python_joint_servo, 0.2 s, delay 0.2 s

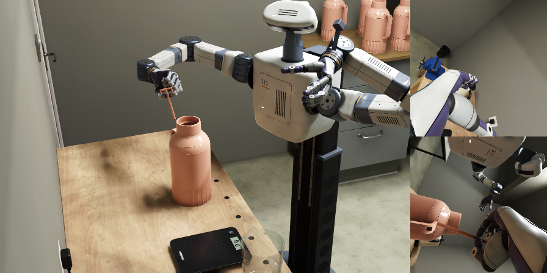R joints 102 89 -100 116 -1 59 24, 429 -222 334, 61 76 -23, -70 65 29, 0, tips 17 36 106, 19 54 108, 7 43 67, -10 40 60, -21 37 55. L joints 29 101 33 142 -109 92 -16, 387 345 546, 96 -28 -7, -26 -94 22, 96, tips 15 12 123, 21 -106 124, 4 -106 125, -13 -107 122, -28 -104 102. Torso joints 731. Base. Camera 1320 1240 1056, -52 -72 -46, -80 59 -3
right.servo_j([1.776, 1.558, -1.741, 2.027, -0.013, 1.035, 0.425])
right.gripper.move(0.000)
right.move_thumb(0.017, 0.036, 0.106)
right.move_index(0.019, 0.054, 0.108)
right.move_middle(0.007, 0.043, 0.067)
right.move_ring(-0.010, 0.040, 0.060)
right.move_little(-0.021, 0.037, 0.055)
left.servo_j([0.504, 1.761, 0.574, 2.485, -1.898, 1.600, -0.280])
left.gripper.move(0.096)
left.move_thumb(0.015, 0.012, 0.123)
left.move_index(0.021, -0.106, 0.124)
left.move_middle(0.004, -0.106, 0.125)
left.move_ring(-0.013, -0.107, 0.122)
left.move_little(-0.028, -0.104, 0.102)
torso.move(0.731)
base.move(0.000, 0.000, 0.000)

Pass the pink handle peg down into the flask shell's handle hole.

right.servo_j([1.761, 1.356, -1.710, 1.917, -0.037, 1.157, 0.269])
right.move_thumb(0.018, 0.040, 0.105)
right.move_index(0.020, 0.051, 0.106)
right.move_middle(0.006, 0.043, 0.067)
right.move_little(-0.021, 0.038, 0.055)
left.servo_j([0.505, 1.759, 0.574, 2.485, -1.898, 1.601, -0.282])
